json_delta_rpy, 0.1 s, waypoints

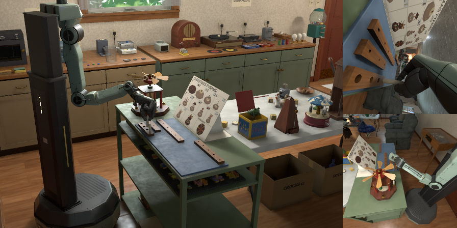R 203 -509 897, -66 -54 -52, 57 -81 13, 0, tips 19 44 148, 22 70 150, 8 53 77, -13 50 68. Base. Camera -1239 -1982 1772, 69 62 -38, 67 -74 1

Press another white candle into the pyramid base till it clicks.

{"arm": {"position": {"x": 4.4, "y": -46.8, "z": 56.5}, "rotation": {"roll": 1.7, "pitch": -0.8, "yaw": -5.0}, "thumb": {"thumb_x": 3.2, "thumb_y": 25.0, "thumb_z": -10.1}, "index": {"index_x": 4.6, "index_y": -24.9, "index_z": -10.4}, "middle": {"middle_x": 0.0, "middle_y": 0.8, "middle_z": -1.9}, "ring": {"ring_x": 0.0, "ring_y": 1.9, "ring_z": -0.7}}, "base": {"forward": -0.1, "left": 0.0, "turn_left": -0.1}}
